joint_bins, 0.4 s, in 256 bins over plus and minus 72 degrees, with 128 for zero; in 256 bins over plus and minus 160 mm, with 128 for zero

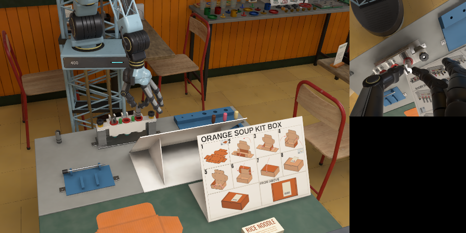R joints -21 20 10 128 -6 32 -37, 486 243 976, 0 0 -100, 30 95 0, 16, tips 0 -21 176, 30 94 176, 0 18 177, -30 103 173. Torso joints 527. Base. Camera 1815 248 1786, -83 10 -55, 9 100 3

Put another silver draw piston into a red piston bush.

129 129 129 127 128 129 127 3 128 128 128 128 128 128 128 128 128 128 128 128 128 128 128 128
